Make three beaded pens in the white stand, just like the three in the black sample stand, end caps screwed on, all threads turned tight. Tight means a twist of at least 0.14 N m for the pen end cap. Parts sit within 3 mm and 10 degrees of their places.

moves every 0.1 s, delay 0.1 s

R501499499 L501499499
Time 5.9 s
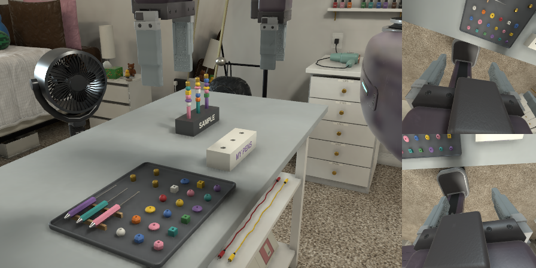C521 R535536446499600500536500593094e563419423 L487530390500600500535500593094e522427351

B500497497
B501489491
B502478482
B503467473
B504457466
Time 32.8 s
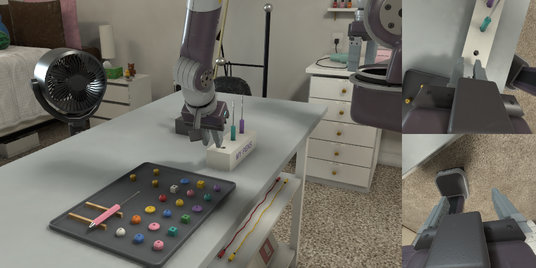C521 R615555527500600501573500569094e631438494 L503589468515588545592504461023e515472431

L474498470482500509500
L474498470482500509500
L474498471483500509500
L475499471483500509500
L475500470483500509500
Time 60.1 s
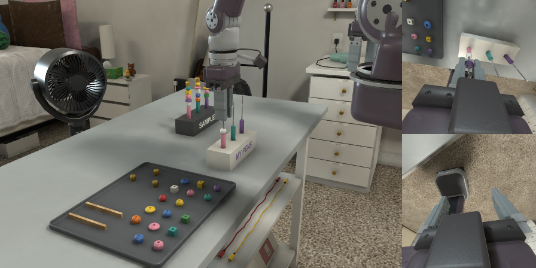C521 R615555527500600501573500569094e631438494 L512577476500600500547500588019e535460450

L501512499501500501509
L501505499
L501501499500500500500
hold
L500497499
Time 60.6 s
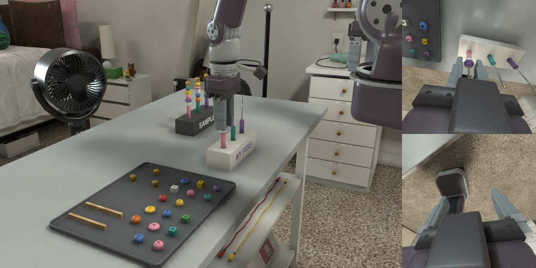C521 R615555527500600501573500569094e631438494 L512581476500600500547500588028e534462451

L500487499
L500474499
L500460498
L499455493
L492470476
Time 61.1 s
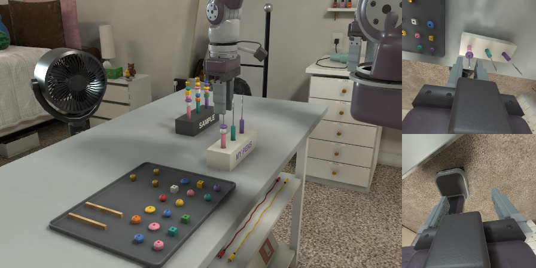C521 R615555527500600500573500569094e631438494 L512565475500600501547499588028e539451444

L485491458
L482507450
L482515449
L483520450
L483522452
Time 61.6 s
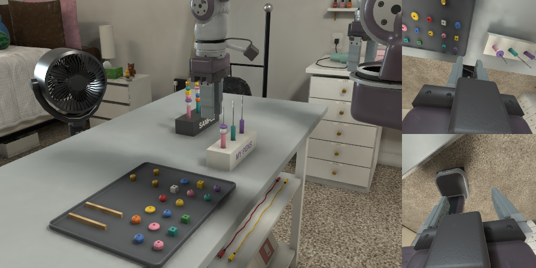C521 R614555527500600500573500569094e631438494 L502568451500600501547499588028e530450431

L484523452
L484523451
L484523451
L483523452
L483523452
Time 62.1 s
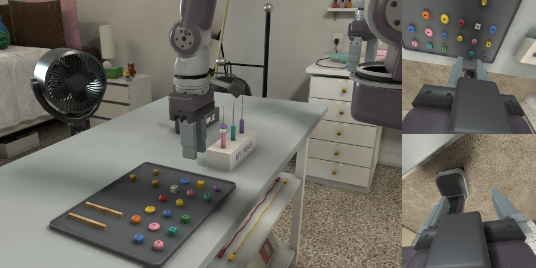C521 R615555527500600501573500569094e631438494 L492581425500600501547499588028e516459418

L484523453
L484523453
L484523453
L484522454
L486520458
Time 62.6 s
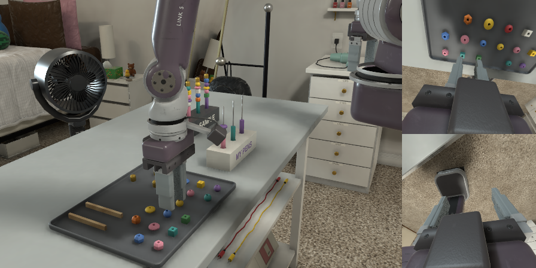C521 R614555527500600501573500569094e631438494 L482594400501600501547499588028e506471400

L490515468
L494509479500500501500
L498504489
hold
hold
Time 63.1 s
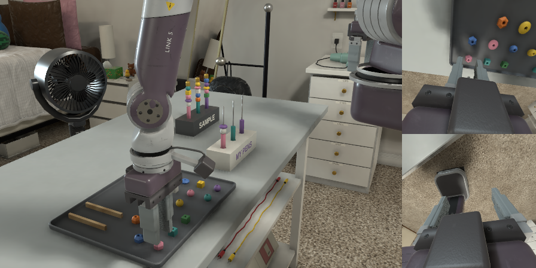C521 R614555527500600501573500569094e631438494 L479599390500600501547499588028e504476392

L501499500
hold
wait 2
L501499501
hold
hold
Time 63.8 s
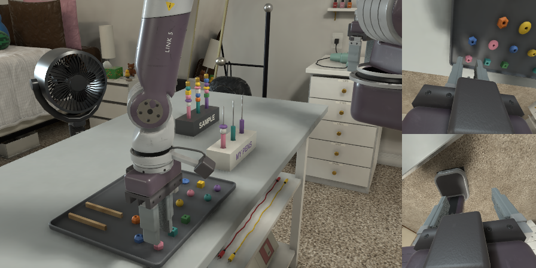C521 R614555527500600501573500569094e631438494 L479599390500600501547499588028e504476393

hold
L501506499499500500500
L500513498
L500514499
L501509500
L502504500
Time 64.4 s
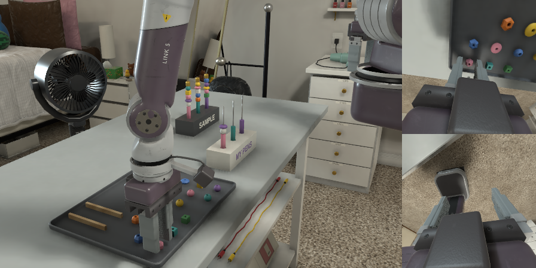C521 R614555527500600501573500569094e631438494 L479604390500600500547500588028e502481393

hold
hold
L501499500500500500486
hold
hold
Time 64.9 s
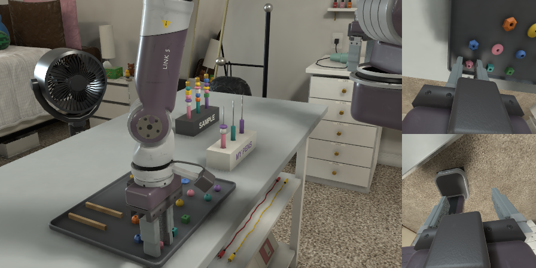C521 R614555527500600501573500569094e631438494 L479605390500600500547500588015e502482393

hold
L501497500
L502487502
L504476507
L509472522
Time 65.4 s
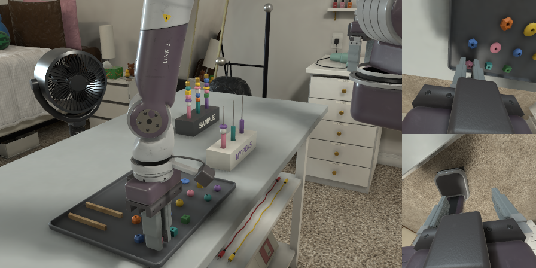C521 R614555527500600501573500569094e631438494 L479600391500600500547500588016e504477394

L514473537
L517475545
L518476546
L518476546
L518476547
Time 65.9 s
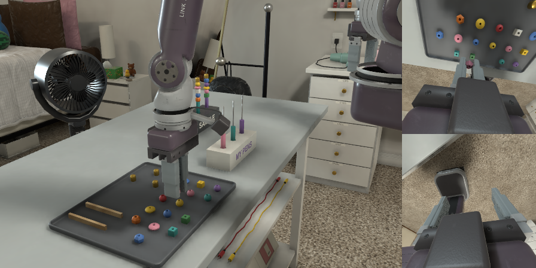C521 R614555527500600501573500569094e631438494 L488586414499600499547501588016e512463411

L518477547
L518476547
L518476547
L518476548
L518477547
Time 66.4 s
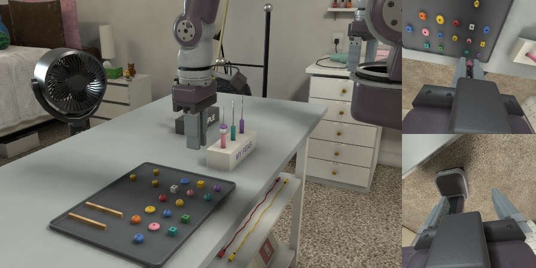C521 R615555527500600501573500569094e631438494 L496575437499600499547501588016e522455424

L518477547
L518478548
L517480548
L517486547
L516492544
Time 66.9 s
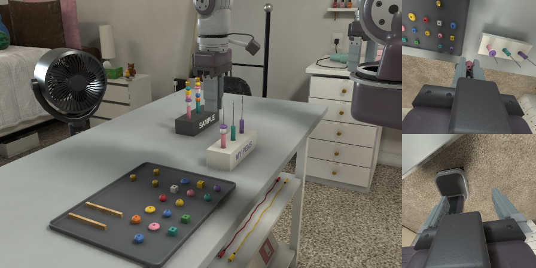C521 R615555527500600501573500569094e631438494 L507563466500600499547501588016e537449438

L512497534
L508499522500500500500
L504500511
hold
hold
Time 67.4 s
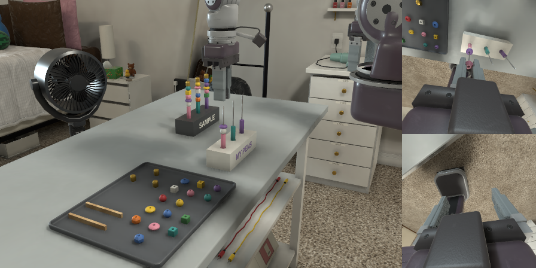C521 R615555527500600501573500569094e631438494 L511563477500600499547501588016e540451444

L501499499
L501499499501500500500
hold
L501500499
L501502499
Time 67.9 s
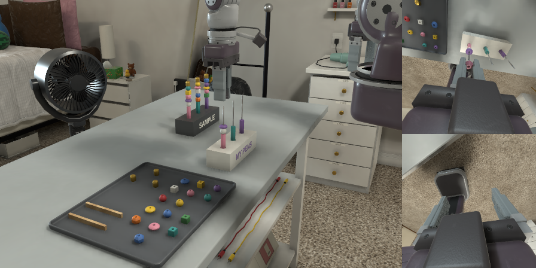C521 R615555527500600501573500569094e631438494 L511563477500600500547500588016e540451443

L502504499
L502504499
L502504499
L502505499
L502505498
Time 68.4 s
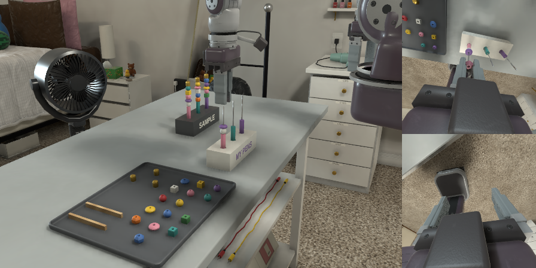C521 R615555527500600501573500569094e631438494 L512565477500600500547500588016e539452445

L501504498
L500504499
L500504500
L501503499
L501501499
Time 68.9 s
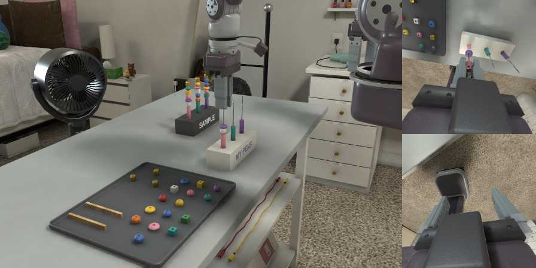C521 R615555527500600501573500569094e631438494 L512568477500600500547500588016e538454446

hold
hold
L500511499
L500522499
L500523499499500500500
L500518499499500500509
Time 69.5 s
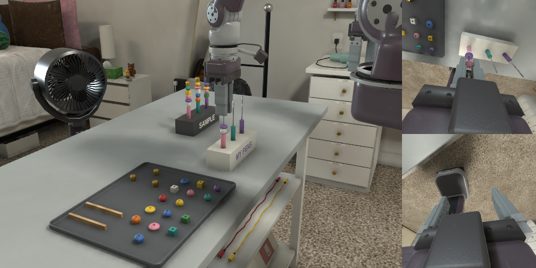C521 R615555527500600501573500569094e631438494 L512574476500600499547501588016e536459449

L501510499
hold
hold
L500496499
L500486500
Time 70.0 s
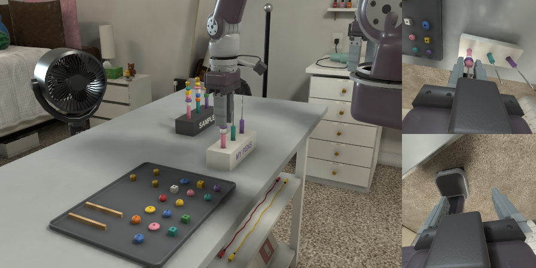C521 R615555527500600501573500569094e631438494 L512578476500600499547501588025e535461450

L499475499
L498464493
L495462485
L488481472
L482506461
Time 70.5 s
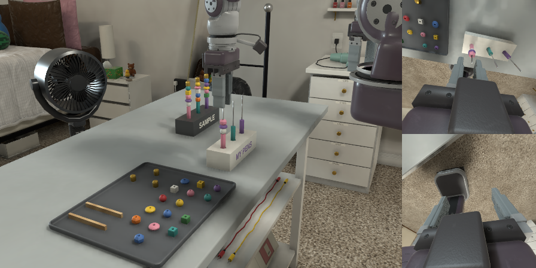C521 R615555527500600500573500569094e631438494 L510563472499600500547501588025e538450440

L481526462500500499500
Re500500499 L484539467e469521498
L487546471e468528500
L490547474500500501500e470532499
L491545476e472534498
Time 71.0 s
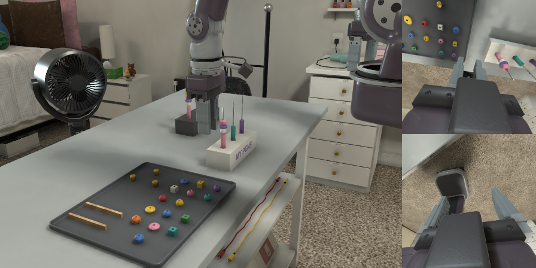C521 R614555527500600501573500569094e631439494 L501581454501600499547500588025e522462438

L491541478e475534497
L493532483e481527496
L496521489e488519497
L499510494e494509498
Le498503499
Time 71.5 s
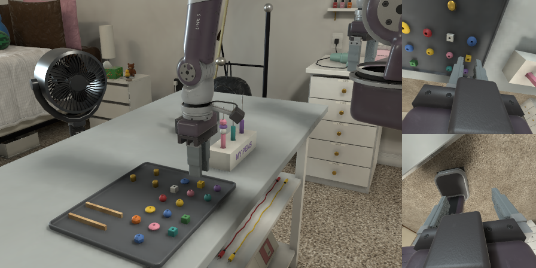C521 R614555527500600501573500569094e631439493 L496599446501600500547500588025e514474436

hold
hold
L501508500
L502515500501501500500
L502514500
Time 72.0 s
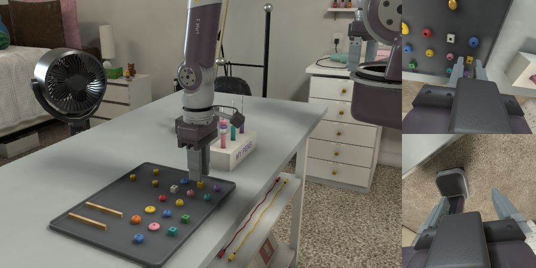C521 R615555527500600501573500569094e631439493 L497602446500600500547500588025e512478437

L501510500
hold
L501500499
L501499499
L501500500500499500486
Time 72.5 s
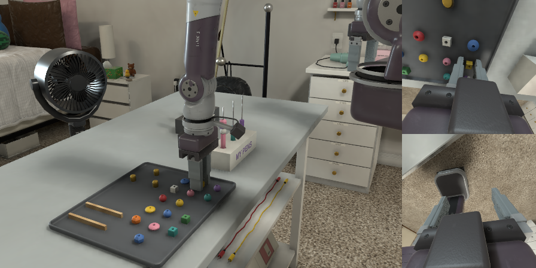C521 R615555527500600501573500569094e631439493 L497605446500600500548500588025e512480437

hold
hold
hold
L501497499
L501488499
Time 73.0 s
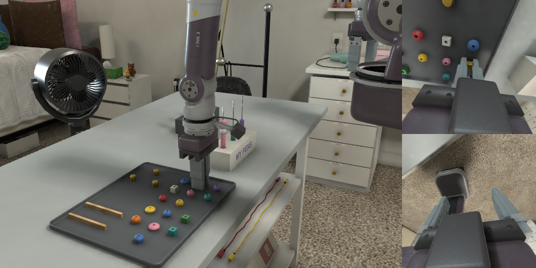C521 R615555527500600501573500569094e631439493 L497605446500600500547500588013e512480437

L501478501
L504468508
L507462515
L509459518
L510457520
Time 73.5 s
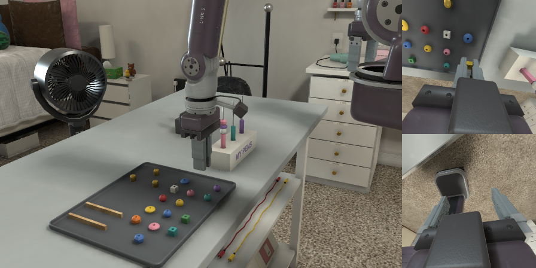C521 R615555527500600501573500569094e631439493 L499590450500600500547500588013e520465438

L510457521
L509458522
L511461525
L513466529
L515476532
